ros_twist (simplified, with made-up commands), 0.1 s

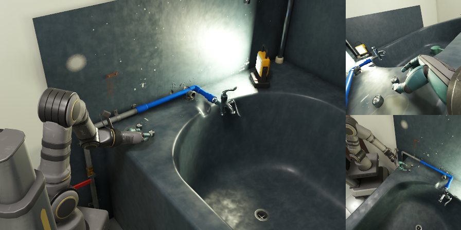R 467 -151 589, 88 -23 -42, -25 -97 0, 25, tips 13 13 104, 13 65 105, 5 36 62. Camera -579 -432 1442, 80 13 -58, 17 -99 0

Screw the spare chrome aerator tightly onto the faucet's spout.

twist: {linear: {x: 0.000, y: 0.000, z: 0.000}, angular: {x: 0.00, y: 0.00, z: 0.00}}
gripper: {position: 0.024}
thumb: {thumb_x: 0.000, thumb_y: 0.000, thumb_z: 0.000}
index: {index_x: 0.000, index_y: 0.000, index_z: 0.000}
middle: {middle_x: 0.000, middle_y: 0.000, middle_z: 0.000}
